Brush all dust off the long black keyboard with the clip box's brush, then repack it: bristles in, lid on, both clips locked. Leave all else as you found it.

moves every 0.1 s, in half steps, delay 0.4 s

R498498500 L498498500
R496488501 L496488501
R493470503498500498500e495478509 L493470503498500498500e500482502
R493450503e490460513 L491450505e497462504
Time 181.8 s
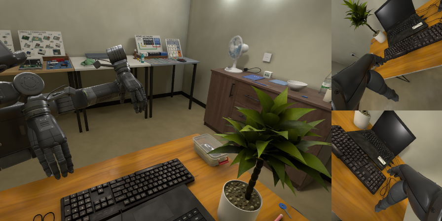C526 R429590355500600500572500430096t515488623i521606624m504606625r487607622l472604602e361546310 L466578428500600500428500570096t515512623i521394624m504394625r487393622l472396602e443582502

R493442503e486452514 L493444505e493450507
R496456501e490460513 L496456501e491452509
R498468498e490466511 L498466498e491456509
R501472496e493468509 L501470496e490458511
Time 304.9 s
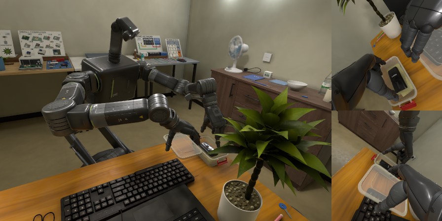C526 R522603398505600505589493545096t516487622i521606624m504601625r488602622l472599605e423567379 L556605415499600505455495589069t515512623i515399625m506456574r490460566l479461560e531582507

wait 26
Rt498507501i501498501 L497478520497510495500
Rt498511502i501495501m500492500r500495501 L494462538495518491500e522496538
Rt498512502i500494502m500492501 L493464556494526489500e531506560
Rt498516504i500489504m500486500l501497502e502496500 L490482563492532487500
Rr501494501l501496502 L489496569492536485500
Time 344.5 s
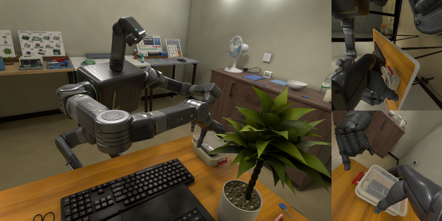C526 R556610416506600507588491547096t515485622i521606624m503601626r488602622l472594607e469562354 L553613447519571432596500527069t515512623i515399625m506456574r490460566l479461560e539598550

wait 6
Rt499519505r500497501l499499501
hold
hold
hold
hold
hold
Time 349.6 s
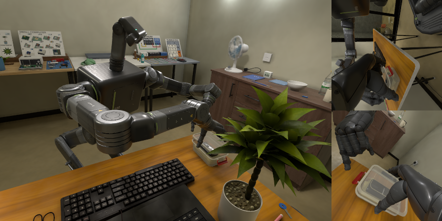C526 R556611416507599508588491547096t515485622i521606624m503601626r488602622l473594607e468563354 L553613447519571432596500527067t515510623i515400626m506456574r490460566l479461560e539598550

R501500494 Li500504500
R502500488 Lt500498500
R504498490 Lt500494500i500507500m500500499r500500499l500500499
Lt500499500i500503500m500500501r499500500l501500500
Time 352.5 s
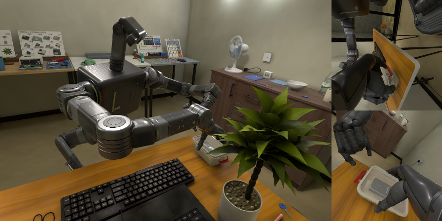C526 R557614416502599512588493548096t515486622i521605624m503600626r487601623l472593608e469567355 L553613447519571432596500527038t516489624i515417626m506456575r490460566l478461560e539598550

R479496533502500500500e504488503 L470514534
R473496544 L462518547
R475494543502502498500 L464516547
R475496541504502499500 L465516543498498500500
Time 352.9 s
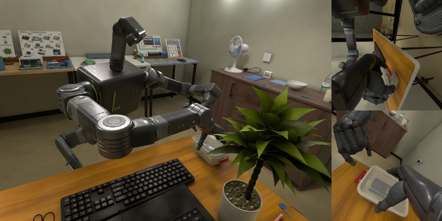C526 R556614416502599512588493548096t515486622i521605624m503600626r487601623l472593608e469567355 L553613447519571432596500527038t516489624i515417626m506456575r490460566l478461560e539598550

R475498541 L466516539
R476500539 L476512527
R478502535502500500500
R486506522
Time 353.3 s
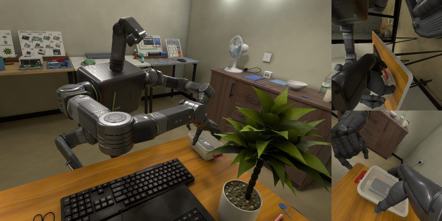C526 R553613423502599513588492547096t515486622i521605624m503600626r487601623l472593608e470564355 L547616455519571432596500527038t516489624i515417626m506456575r490460566l478461560e533592561

R493510509
R496508501t498531505i500490503m501484499r501498500
hold
R498498500
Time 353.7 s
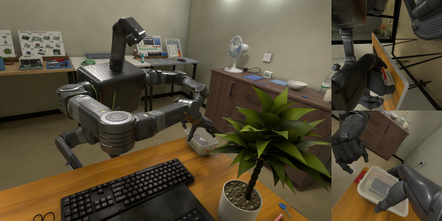C526 R548614432502599515588491546096t515486622i521605624m503600626r487601623l472593608e471564356 L543619461520570432596500528038t516489624i515417626m506456575r490460566l478461560e529582568

hold
hold
hold
hold
hold
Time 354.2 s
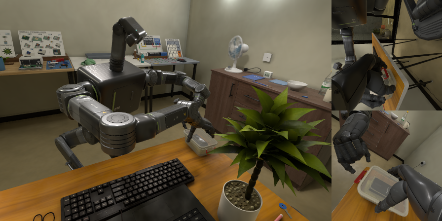C526 R548616432502599515588491546096t515486622i521605625m503600626r488601622l472594608e471565356 L543619460519570432596500528038t516489624i515417626m506456575r490460566l478461560e529583568

R498498498t500531505r500496501l500498501
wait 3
L501510494
L504522488
L509522481
L510512477
R496498499 L507502481
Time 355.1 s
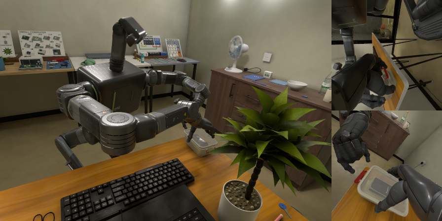C526 R548616432502599515588491547096t515486622i521605625m503600626r487601622l473594608e471565356 L543619460519570432596500528038t516489624i515417626m506456575r490460566l478461560e529583568

L502496488502500498500
L498488498
L495482505
L493478509
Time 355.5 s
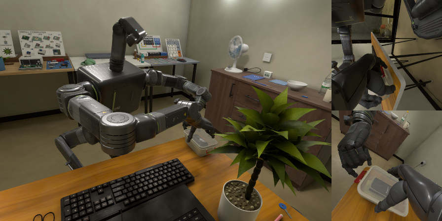C526 R548616432502599515588491547096t515486622i521605625m503600626r487601622l473594608e471565356 L545623457519570432596501528038t516489624i515417626m506456575r490460566l478461560e530591564

L493478509
L495478507
L495476505
L498474502
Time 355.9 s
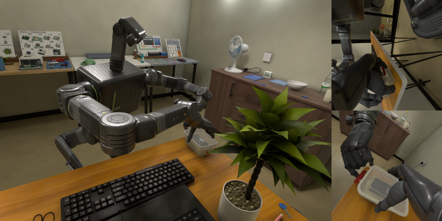C526 R548616432502599515588491547096t515486622i521605625m503600626r487601622l473594608e471565356 L545622456520571432596500528038t516489624i515417626m506456575r490460566l478461560e531591563

L500474498e505492497
L501476492i498501499e507500491
L504478488
L504482485
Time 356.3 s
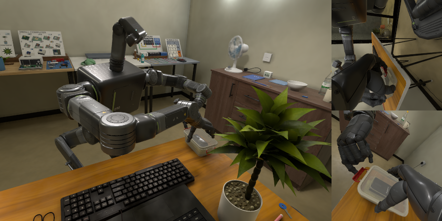C526 R548615432502599515588491546096t515486622i521605625m503600626r487601622l473594608e471565356 L544618458520571432596500528038t516489624i516417626m506456575r490460566l478461560e530588565

R498498502 L507486483
Rt501531505i499491502r501497500l499498501 L504492488t499500500i500502500
L499494496i501501501
L493490509
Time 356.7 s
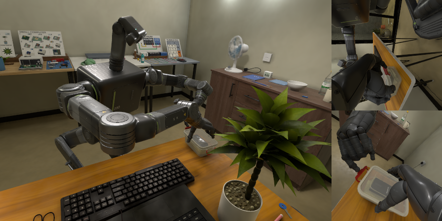C526 R548616432502599515588491546096t515486622i521605625m503600626r487601622l473594608e471565356 L545613457519571432596500527038t516489624i515417625m506456575r490460566l478461560e532587564

L487486518
Rr500496501 L489488517
Li500499500
hold
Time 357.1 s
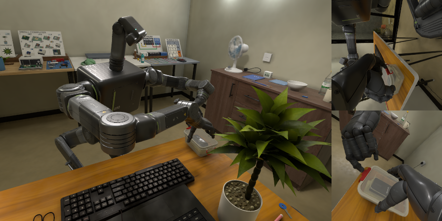C526 R548616432502599515588491547096t515486622i521605624m503600626r488601622l472593608e471565356 L546611455519571432596500527038t515490624i514417625m506456575r490460566l478461560e533590561

hold
L520492491500498516500
L541486482497498532500
L554482476498496540500
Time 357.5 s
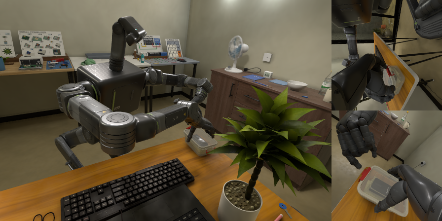C526 R548616432502599515588491547096t516486622i521605624m503600626r487601622l472593608e471565356 L545610458520571432596500528038t515490624i515418626m506456575r490460566l478461560e532586564

L555480474498496540500
L553480474498496540500
Rt498531505 L550482476498496540500
L553482474500496540500
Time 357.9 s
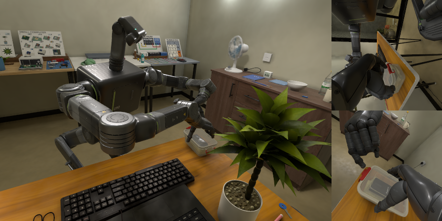C526 R548616432502599515588491547096t516486622i521605624m503600626r487601622l472593608e471565356 L548609456513572432595510529038t515490624i515417626m506456575r490460566l478461560e534591560

L553482474502494539500
L549484469504492537500e529504442
L546486467509488536500
L538488461515484531500
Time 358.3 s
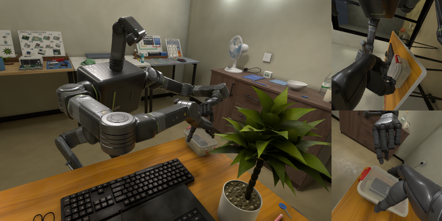C526 R548616432502599515588491547096t516486622i521605624m503600626r487601622l472593608e471565356 L559605451494572431588537530038t515490624i515417626m506456575r490460566l478461560e540600547

L531488460520480527500
Rt497531505r501497500 L523490459525478522500
L517494458527476518500
L510496459530476513500
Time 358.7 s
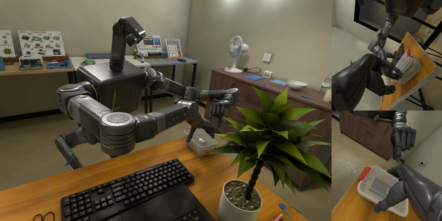C526 R548616432502599515588491547096t516486622i521605624m503600626r487601622l472593608e471565356 L569603445478570432573558536038t515490624i515417626m506456575r490460566l478461560e546601534

L506498460531478509500
Rm502484499r501495501 L500498462533478507500
L496500461534478505500
L494500463534478501500
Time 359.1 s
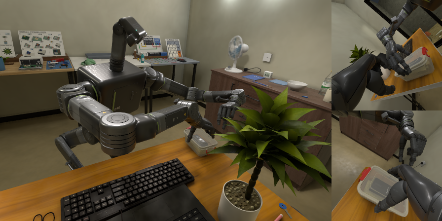C526 R548616432502599515588491546096t515486622i521605624m503600626r488601622l472593608e471565356 L574602437474576441556562555038t515490624i515417626m506456575r490460566l478461560e549599528

L494500463535480499500
L491502464536480500500
L489504464536480500500e515464466
L487504464535480497500
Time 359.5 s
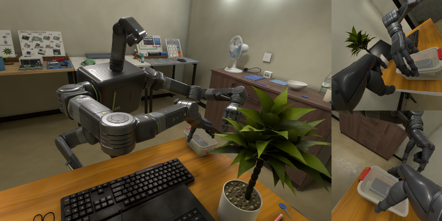C526 R548616432502599515588491546096t515486622i521605624m504600626r488601622l472593608e471565356 L575602430477587456543549576038t515490624i515417626m506456575r490460566l478461560e552595524

L487502464535480497500
L487504466535482497500
L489504464537482498500
L489506466537482498500
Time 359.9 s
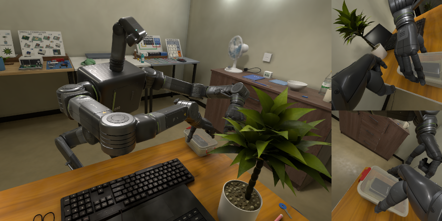C526 R548616432502599515588491546096t515486622i521605624m504600626r488601622l472593608e471565356 L574604424481595476531529591038t515490624i515417626m506456575r490460566l478461560e555588518

L487504466535480497500
L485506467535480497500
Rt498531505m501484499r500496501l500499500 L485506469535480497500
L484508471535478497500
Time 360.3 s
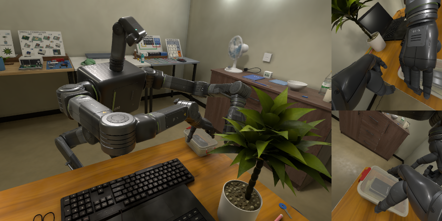C526 R548616432502599515588491546096t515486622i521605624m504600626r488601622l472593608e471565356 L572605417484599498519505598038t515490624i515417626m506456575r490460566l478461560e557582509

L484506473535478497500
L482506475533478497500
L479506479533476497500
L478508482531474497500
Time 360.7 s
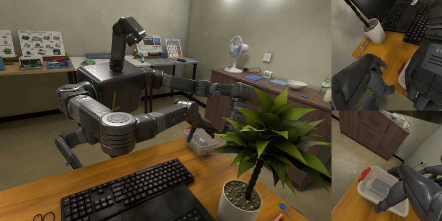C526 R548616432502599515588491546096t515486622i521605624m504600626r488601622l473593608e471565356 L570607412484597520506480598038t515490624i515417626m506456575r490460566l478461560e558576496

L476508486531474497500
L473508492529474498500
L472508496529472496500e484486459
L470508499527470496500e485488465
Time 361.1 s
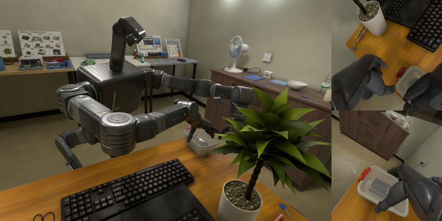C526 R548616432502599515588491546096t515486622i521605624m504600626r488601622l473592608e471565356 L567609408480590540490458590038t515490624i515417626m506456575r490460566l478461560e556571484

Rt499531505r500497500l498501500 L469508501527470496500
L469508503527468496500
L469508503525470496500e486494472
Rr500496501l499499500 L479504503515482496500e491492480
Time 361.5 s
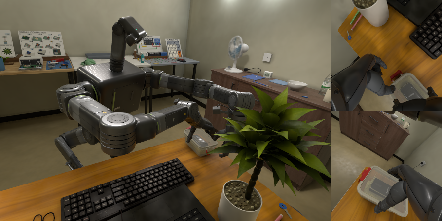C526 R548616432502599515588491547096t515486622i521605624m504600626r488601622l473592608e471565356 L562611406473580553473441576038t515490624i515417626m506456575r490460566l478461560e553569474

L491500503506492499500e495494491
hold
hold
hold
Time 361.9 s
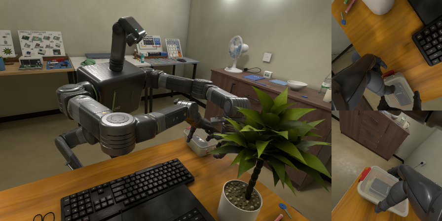C526 R548616432502599515588491547096t515486622i521605624m504600626r487601622l472594608e471565356 L556612407462571560457430557038t515490624i515417626m506456575r490460566l478461560e550567469

L493512503500496498500
L491524507499494496500
L488524514500498498500
L489512520500504502500
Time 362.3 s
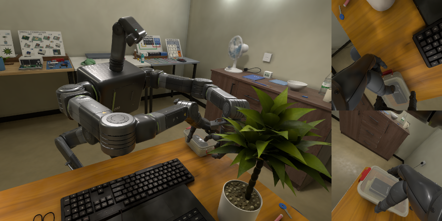C526 R548616432502599515588491546096t515486622i521605624m503600626r487601622l472594607e471565356 L555612407461569560455428553038t515490624i515417626m506456575r490460566l478461560e549566468

L489502519
L492494513500498500500
L495488503499486494500
L499484496500478488500
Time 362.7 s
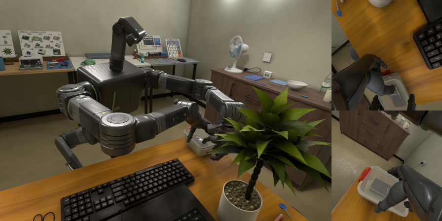C526 R548616432502599515588491546096t515486622i521605624m503600626r487601622l472594607e471565356 L553616409461570560453429552038t515490624i515417626m506456575r490460566l478461560e550569470

L502482490500472484500
L500480488500470484500
L500478490500466484500i500501500e497476493
Ri500492502m501484499l500498501 L499476492501464482500e497462493
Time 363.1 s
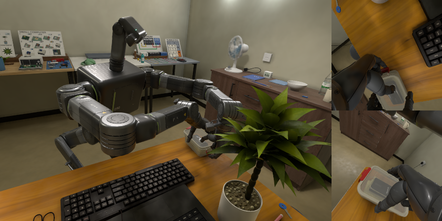C526 R548616432502599515588491546096t515486622i521605624m503600626r487601622l472594607e471565356 L552616410459571558450430550038t515490624i515417626m506456575r490460566l478461560e552569473

L497478495503464482500e495464493
L496478499503464482500e495466495
L493478505502464484500e496464499
L493480509502466486500i500502499e498468502
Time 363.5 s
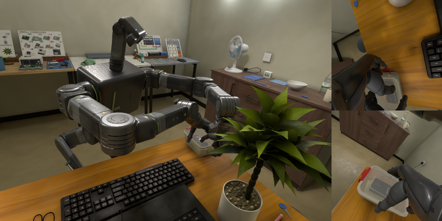C526 R548616432502599515588491547096t515486622i521605624m503600626r487601622l472594607e471565356 L553612408455575549433436537038t515490624i515416626m506456575r490460566l478461560e552566472

L492484511502472488500e499472506
L492488513504480490500e497472506
L494494511503488496500e498480502
L495496505
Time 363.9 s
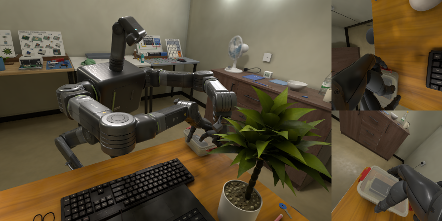C526 R548616432502599515588491547096t515486622i521605624m503600626r487601622l473593608e471565356 L552608407454580538419445517039t515490624i515416626m506456575r490460566l478461560e551558472

L503494492
L507490481i500498501
L505490483i500498501
L501492492
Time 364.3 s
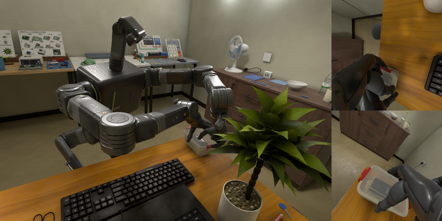C526 R548615432502599515588491547096t515486622i521605624m504600626r487601622l473593608e471565356 L551606409454582533414449506037t515490624i515420624m506456575r490460566l478461560e551552474

hold
hold
L498498502
L517498507499504496500
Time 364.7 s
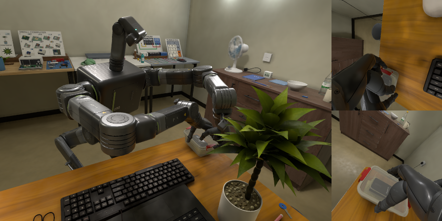C526 R548616432502599515588491546096t515486622i521605624m503600626r487601622l473593608e471565356 L552605406453582534414448506038t515490624i515418625m506456575r490460566l478461560e549552471

L550496518494510489500
L577494528490514484500
L586494534488516484500
R498496502 L586494536488514488500
R498492502 L587492536487514492500
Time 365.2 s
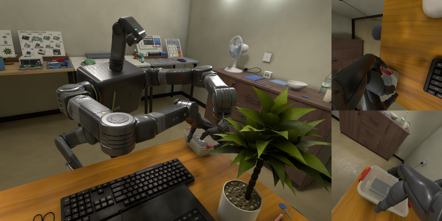C526 R548616432502599515588491546096t515486622i521605624m503600626r487601622l473593608e471565356 L553605406454582534414449507038t515490624i515417626m506456575r490460566l478461560e549552471

R500490498 L585488538486514498500e515502547
R503486494 L587486542487514504500e512502542
R511488481 L584484544486512510500
R522488465e493500495 L584484544486510514500
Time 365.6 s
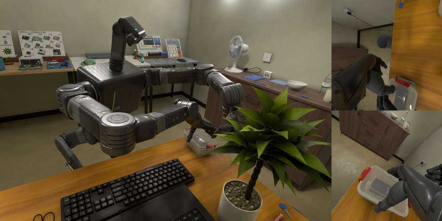C526 R548616432502599515588491546096t515486622i521605624m503600626r487601622l473593608e471565356 L570605412465588532411458519038t515490624i515417626m506456575r490460566l478461560e553552480

R528494450e493506495 L565486537490508513500
R533498442e495510495 L533492519
R528502450e497514495 L505498505498502502500
R520502461500500498500t498530505r501496501l499498501e498514498 L496498499
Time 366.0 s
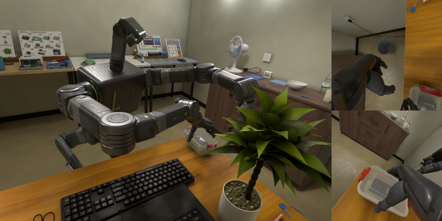C526 R549614431502599515588491547096t515486622i521605624m503600626r487601622l472593608e471565356 L588603420466590527414459531038t515490624i515417626m506456575r490460566l478461560e556552489

R512502478e500510500
R504506490 L496494499500500498500
hold
R498502500 L496498499
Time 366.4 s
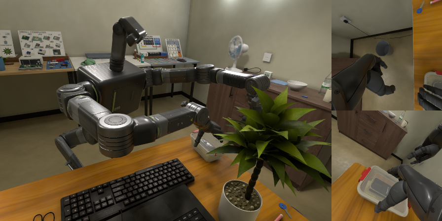C526 R555614420502599515588491547096t515486622i521605624m503600626r487601622l472593608e470566355 L597602424461589524418455536038t515490624i515417626m506456575r490460566l478461560e556554491

hold
hold
hold
hold
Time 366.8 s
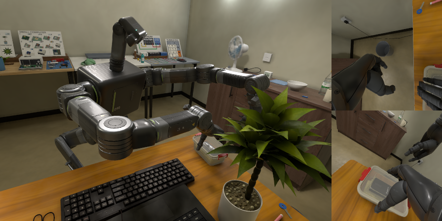C526 R557615418502599516588491547096t515486622i521605624m503600626r488601623l472593608e470567355 L597601424462589524418456536038t515490624i515417626m506456575r490460566l478461560e556553491

hold
L496496499
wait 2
Rt499515504i500496501m500492500r500498500l500499500
Rt500499500i500501500m500499500r500499500l500501500
Rm500501500r500501500
Rt500499499i500503499m500502500r500502500
Ri500503499m500502500r500503500l499503499
Rt500497498i500503498m500503499r500503500
Rt500495497i500508496m500510496r500510496l499509496
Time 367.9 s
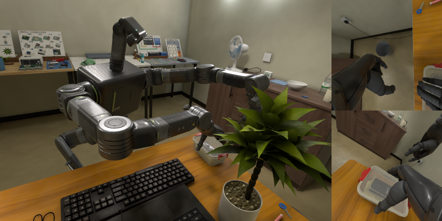C526 R557615418502599515588491547096t515484622i521604625m503600626r487601622l473592608e470567355 L596601424462589524418456536038t515490624i515417626m506456575r490460566l478461560e556553491

Rt500497498i500509496m501510496l500512494
Rt501500499m501508496r500508496l501512493
Rt501500500l501507496 L496498499
Rt499500500i500502498
